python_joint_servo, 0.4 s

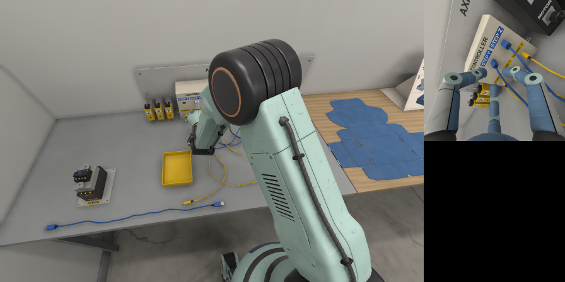R joints -24 40 117 -152 57 -9, 618 184 989, 95 1 -30, -30 3 -95, 32, tips 0 -24 146, 21 12 147, -20 12 146. Torso joints 299. Base. Head -8 54. Camera 44 199 1542, 58 -8 -81, -14 -99 0
arm.servo_j([-0.426, 0.694, 2.035, -2.647, 1.002, -0.165])
arm.gripper.move(0.032)
arm.move_thumb(0.000, -0.024, 0.146)
arm.move_index(0.021, 0.012, 0.147)
arm.move_middle(-0.020, 0.012, 0.146)
torso.move(0.299)
base.move(0.000, 0.000, 0.000)
head.move(-0.140, 0.940)

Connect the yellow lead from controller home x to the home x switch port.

arm.servo_j([-0.563, 0.583, 2.136, -2.294, 0.934, -0.010])
arm.gripper.move(0.022)
arm.move_thumb(0.000, -0.019, 0.146)
arm.move_index(0.017, 0.009, 0.147)
arm.move_middle(-0.016, 0.010, 0.146)
